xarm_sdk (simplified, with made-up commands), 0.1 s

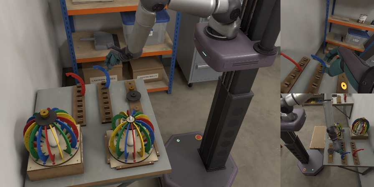R 536 -189 172, 50 -5 -87, 0 -100 6, 19, tips 15 30 124, 24 63 125, 7 64 125, -9 40 66, -21 40 59. Base. Camera 593 923 991, -15 -72 -67, -98 19 1
arm.set_servo_cartesian([536.0, -189.4, 172.1, 176.1, -29.8, 2.0])
arm.set_gripper_position(166)
arm.move_thumb(15.1, 29.9, 124.2)
arm.move_index(24.1, 63.4, 125.0)
arm.move_middle(6.6, 63.9, 124.9)
arm.move_ring(-9.4, 39.9, 65.5)
arm.move_little(-21.4, 39.6, 59.4)
base.move(0.0, 0.0, 0.0)

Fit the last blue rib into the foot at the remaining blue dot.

arm.set_servo_cartesian([542.6, -201.2, 160.5, 175.9, -29.8, 0.2])
arm.set_gripper_position(167)
arm.move_thumb(15.1, 29.7, 124.2)
arm.move_little(-21.2, 39.6, 59.5)
